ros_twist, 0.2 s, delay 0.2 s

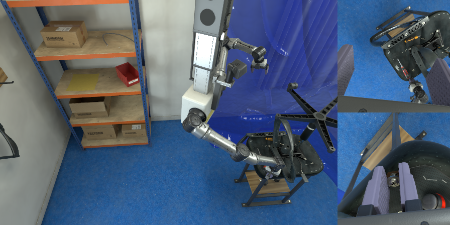R 638 -29 97, 0 0 -100, -100 6 0, 16. L 283 451 640, 25 22 -94, 97 -9 24, 94. Base. Camera 385 -1086 1585, -37 60 -72, 86 51 -1

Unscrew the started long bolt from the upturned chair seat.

right_twist: {linear: {x: 0.000, y: 0.000, z: 0.000}, angular: {x: 0.00, y: 0.01, z: 2.08}}
right_gripper: {position: 0.012}
left_twist: {linear: {x: 0.000, y: 0.000, z: 0.000}, angular: {x: 0.00, y: 0.00, z: 0.00}}
left_gripper: {position: 0.094}
cmd_vel: {linear: {x: 0.000, y: 0.000}, angular: {z: 0.00}}
